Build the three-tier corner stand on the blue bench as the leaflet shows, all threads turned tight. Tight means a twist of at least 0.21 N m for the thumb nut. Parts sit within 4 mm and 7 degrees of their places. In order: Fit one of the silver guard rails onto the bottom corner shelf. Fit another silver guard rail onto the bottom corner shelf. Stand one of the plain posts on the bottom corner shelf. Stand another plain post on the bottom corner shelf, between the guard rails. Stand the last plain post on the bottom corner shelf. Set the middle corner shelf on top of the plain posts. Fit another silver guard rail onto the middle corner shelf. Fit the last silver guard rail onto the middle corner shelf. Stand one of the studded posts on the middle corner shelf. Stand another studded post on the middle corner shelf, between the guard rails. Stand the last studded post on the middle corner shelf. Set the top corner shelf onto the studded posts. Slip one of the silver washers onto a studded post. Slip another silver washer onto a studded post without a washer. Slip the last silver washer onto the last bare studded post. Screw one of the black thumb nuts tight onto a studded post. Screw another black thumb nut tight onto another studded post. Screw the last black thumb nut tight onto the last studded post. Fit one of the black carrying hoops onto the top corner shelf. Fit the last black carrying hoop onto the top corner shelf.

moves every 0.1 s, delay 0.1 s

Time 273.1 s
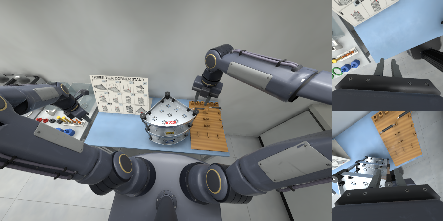C557 R546611334500600499592500461038e584535268 L390641324500600500582500443019e421535269

R514532523501463500500
R514533524501462500500e512517529
R514532524500463500500e513520529
R515532524500463500500e513522529
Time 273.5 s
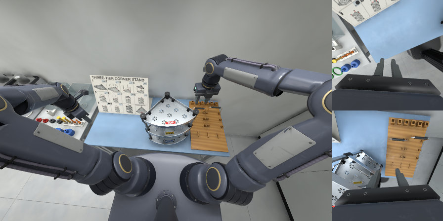C557 R552626344500600500599500515044e588541280 L390641324500600500582500443019e421535269

R515533523501463500500
R514532523501463500500
R514532524501463500500
R514532524501463500500
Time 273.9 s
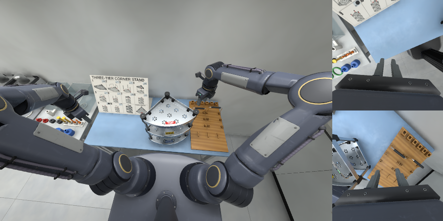C557 R558640355500600500577500564044e593551292 L390641324500600500582500443019e420535269

R515534524501463500500
R514534523500464500500
R513533521500466499500
R510531516501474499500e508529517
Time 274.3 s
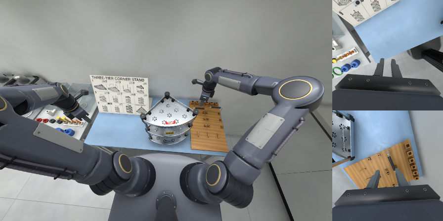C557 R564654365500600499533501594044e597563302 L390641324500600500582500443019e420535269

R506526508501487500500
R502517502501495500500
R500507500
R500501499
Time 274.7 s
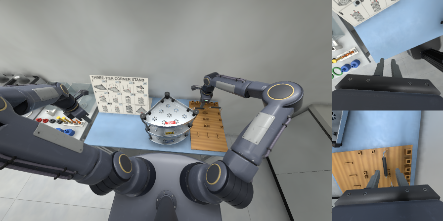C557 R566665370500600500509500600044e599572307 L390641324500600500582500443019e420535268

hold
hold
R500499499
hold
R500506499
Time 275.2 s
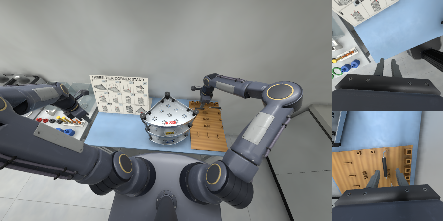C557 R566666370500600500509500600044e599573307 L390641324500600500582500443019e420535269

R500518499
R500526499
R500525499
R500518500
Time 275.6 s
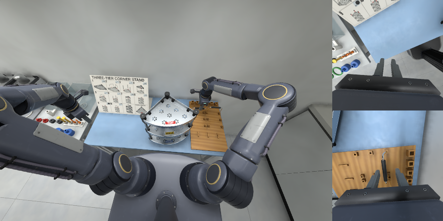C557 R566674370500600500509500600044e599576309 L390641324500600500582500443019e420535269

R500511499
R500505499500500500460
R500501499500500500460
R500500499500500500460
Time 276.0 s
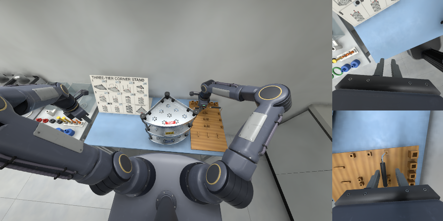C557 R566678370500600500509500600044e599579311 L390641324500600500582500443019e420535269

hold
R500499499500500501468
hold
R501499499500500500500
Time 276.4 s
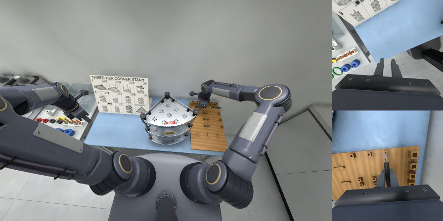C557 R566678370500600500509500600011e599579311 L390641324500600500582500443019e420535269

hold
R500490500
R500474500
R500457499
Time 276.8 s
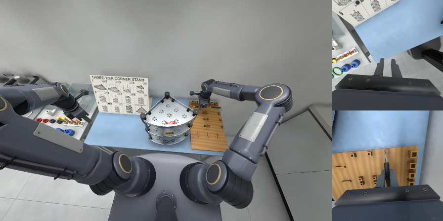C557 R566675370500600500509500600011e599578311 L390641324500600500582500443019e420535268

R499446498
R497440497500499500500e498475483
R495439496500498500500e497477484
R492439495500497500500e495477485
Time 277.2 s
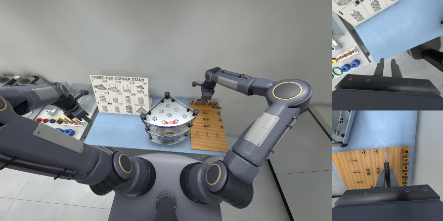C557 R565653369500600500508500600011e598567304 L390641324500600500582500443019e420535269

R489441494500496500500
R485441492500494500500
R482443490499493500500
R477445487499492500500
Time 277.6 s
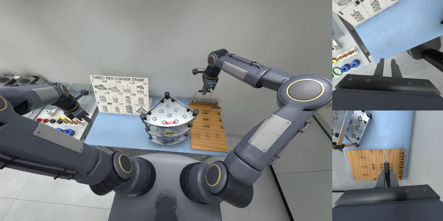C557 R560628367500600500501500600011e595558298 L390641324500600500582500443019e420535269

R471449485500490500500
R465453482500488500500
R460458479500486500500
R457466477500484500500e485493501
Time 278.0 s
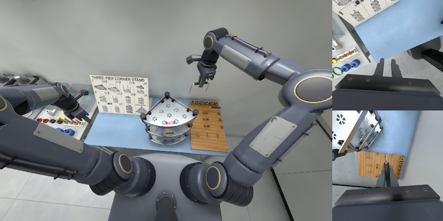C557 R547607361500600500485500599011e589551294 L390641324500600500582500443019e420535269

R452473475500482500500e484496504
R450481474499482500500
R447484473499482501500
R447486473500481501500
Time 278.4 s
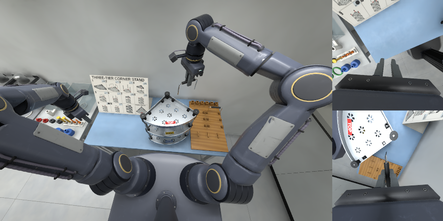C557 R527596351501600500461500592011e582548295 L390641324500600500582500443019e421535269

R447487472500481500500
R447488472500481500500
R447490472500481501500
R453496475500483501500
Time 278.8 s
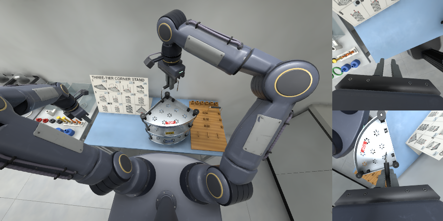C557 R504591339500600500436500577011e571546299 L390641324500600500582500443019e421535269

R461506479500486500500e476506512
R474515486500490500500
R489521493
R499519497500499501500
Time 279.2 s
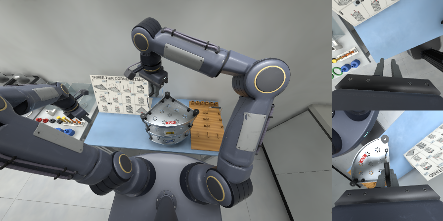C557 R489595332501600500424501564011e561548303 L390641324500600500582500443019e421535269

R502509499
hold
hold
R501502499
R502506499
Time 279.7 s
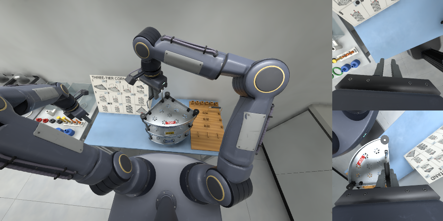C557 R489599332500600500423500564011e562549304 L390641324500600500582500443019e421535269

R502508499
R501509499
R501512499
R501513499
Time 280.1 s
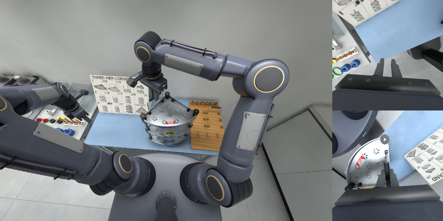C557 R489602332500600500424500564011e562550305 L390641324500600500582500443019e421535269

R501508499
hold
R501500499
hold
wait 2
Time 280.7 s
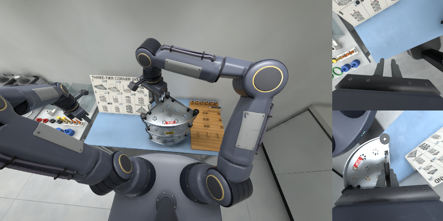C557 R489606332500600500424500564011e563550305 L390641324500600500582500443019e421535269

R501500499500499500533
hold
hold
hold
hold
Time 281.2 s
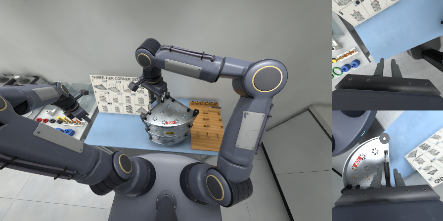C557 R489606332500600500423500564040e563550305 L390641324500600500582500443019e421535269

hold
R501489499
R501472499
R506462500500502500500
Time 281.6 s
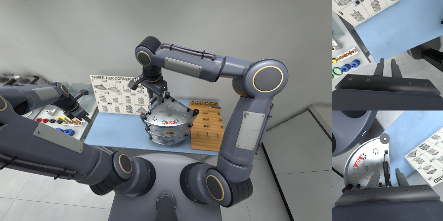C557 R489603332500600500423500564044e562550305 L390641324500600500582500443019e421535269

R515463503500504500500
R529477508500507500500e517495492
R544497513500511500500e531498490
R554515516500513500500e539499487
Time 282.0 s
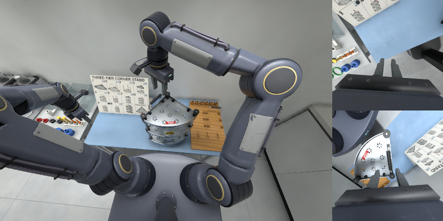C557 R497591335500600500428500569044e565547301 L390641324500600500582500443019e421535269

R555525516500514500500e538500485
R554529516500514500500e535501485
R554531516500513500500e531503486
R554530516500513500500e528503487
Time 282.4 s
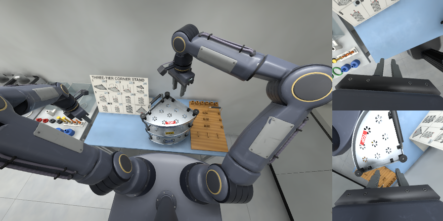C557 R520602342500600500444500583044e580547295 L390641324500600500582500443019e421535269

R552529516500513500500e524504488
R554530516501514499500e522505490
R552530516501513499500
R553530516500513500500
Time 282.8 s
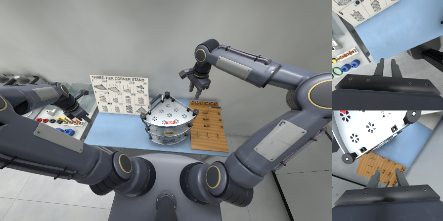C557 R542615349500600500461500592044e591549290 L390641324500600500582500443019e420535269

R553530516500513500500
R554531516500514500500
R553531516500514500500
R552530516500513500500
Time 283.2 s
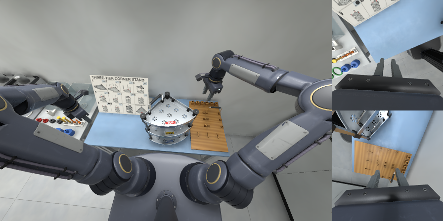C557 R564628356499600499480500598044e599552288 L390641324500600500582500443019e420535269

R552530516501513499500
R550532515501512499500e516521507
R547536514501512500500
R540543512500510500500
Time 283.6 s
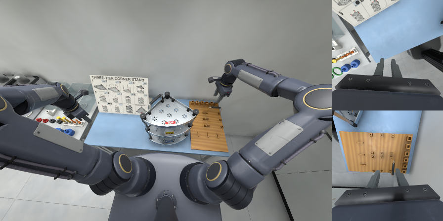C557 R586642363500600500498500600044e605559290 L390641324500600500582500443019e420535269

R531548509500508499500
R519547506500505499500
R508537502
R502524500501501500500
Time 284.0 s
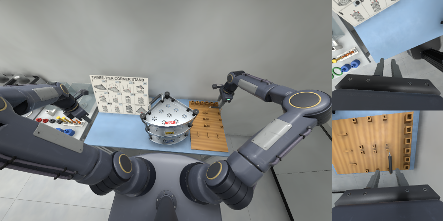C557 R597661367500600499508501600044e609570296 L390641324500600500582500443019e420535268

R500509499
hold
hold
hold
R500512499
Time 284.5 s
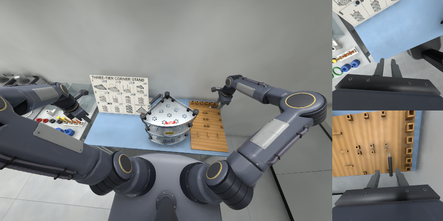C557 R598665367500600500509500600044e610573297 L390641324500600500582500443019e420535269

R500524499
R500527499
R499522499e504515506
R499515499
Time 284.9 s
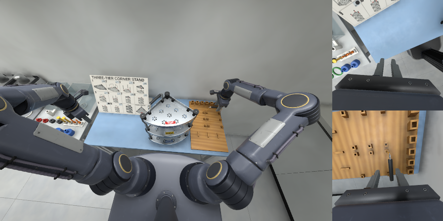C557 R597673367500600500509500600044e611577299 L390641324500600500582500443019e420535269

R500509498500499500460
R500503499500499500460
R500500499500500500460
hold
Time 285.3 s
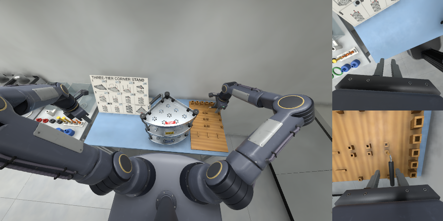C557 R597678367500600500508500600044e612580300 L390641324500600500582500443019e420535269

R500499499500500500465
hold
hold
hold
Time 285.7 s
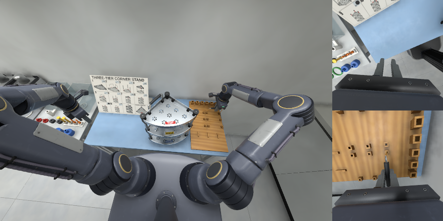C557 R597678367500600500508500600011e612580300 L390641324500600500582500443019e420535269

R500497500
R500485500
R498472499
R491465495501502500500
R483463491500504500500
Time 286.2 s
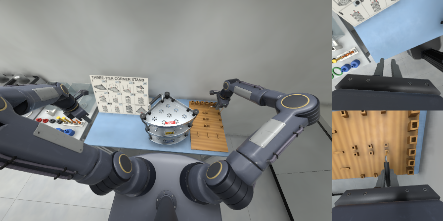C557 R597671367500600500508500600011e611577299 L390641324500600500582500443019e420535269

R473458488500507500500
R465455485500508500500
R460453483500509500500
R460454482499509500500e485473486
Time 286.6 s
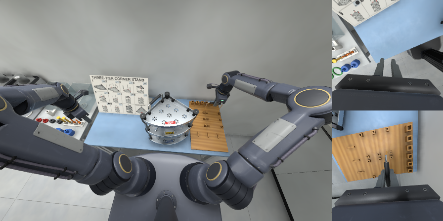C557 R585653362500600501518499598011e607564293 L390641324500600500582500443019e420535269

R461455482499509500500
R460455482500509501500
R459454482500509501500
R459453482500509500500
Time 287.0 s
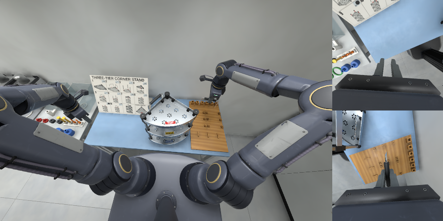C557 R568634355500600501531499595011e600553287 L390641324500600500582500443019e420535269

R460454482499509500500
R460455482499510501500
R461455483500510501500
R460454482500509500500
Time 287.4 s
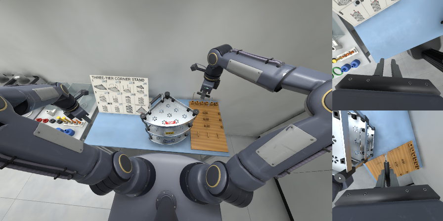C557 R551615347500600500545500590011e592544282 L390641324500600500582500443019e420535269

R460454482500509500500
R460455482500509500500
R461461482500509500500e485496506
R462468482500509500500
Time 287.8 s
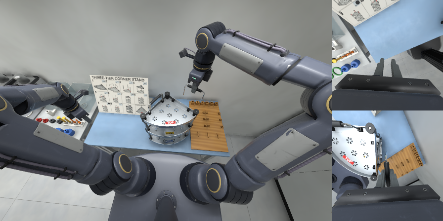C557 R534596340500600500556499583011e585540280 L390641324500600500582500443019e421535269

R468487485499507501500
R476506489499505501500
R488520494500503500500
R496524497
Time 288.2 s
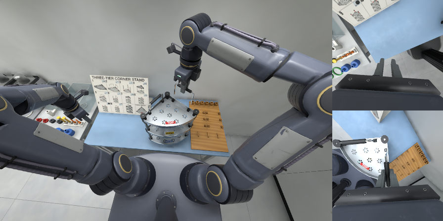C557 R521593335500600500564500577011e580539283 L390641324500600500582500443019e421535269

R501516498
R501506499500500501500
R501500499
hold
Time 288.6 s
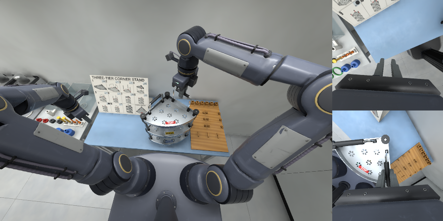C557 R521599335500600500564500577011e580540283 L390641324500600500582500443019e421535269

hold
hold
R501502499
R501505499
R501508499
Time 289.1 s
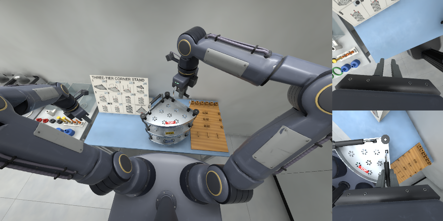C557 R521600335500600500564500577011e580540283 L390641324500600500582500443019e421535269

R501509499
R501512499
R501513499
R501509499
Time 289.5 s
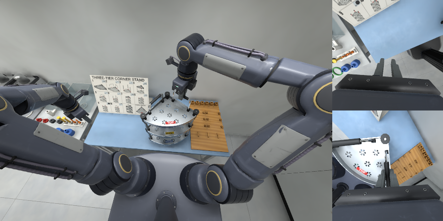C557 R521604335500600500564500577011e580540284 L390641324500600500582500443019e421535269

R501503499
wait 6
R501500499500500500533
hold
hold
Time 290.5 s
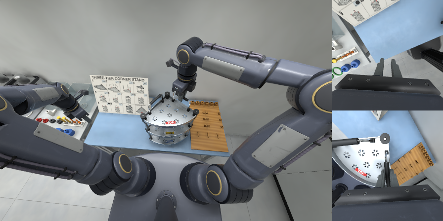C557 R521606335500600500564500577011e580540284 L390641324500600500582500443019e421535269

hold
hold
hold
R501490498
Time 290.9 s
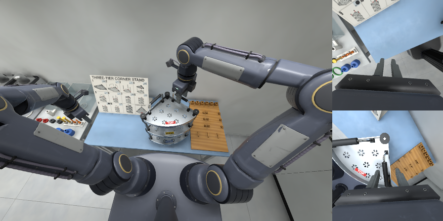C557 R521606335500600500564500577044e580540284 L390641324500600500582500443019e421535269

R501474498
R505463493501503500500
R514464484500507500500
R525472472500511500525
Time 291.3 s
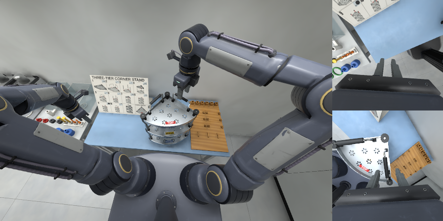C557 R523595333500600500566500575044e580539281 L390641324500600500582500443019e421535269

R535483461500516500500
R540492454500519500500
R540496454500519500500
R536498460499517500500
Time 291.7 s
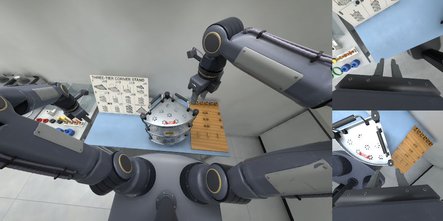C557 R537589317500600501582500557047e584534258 L390641324500600500582500443019e420535269

R527499469499513500500
R518500480499509500500
hold
hold
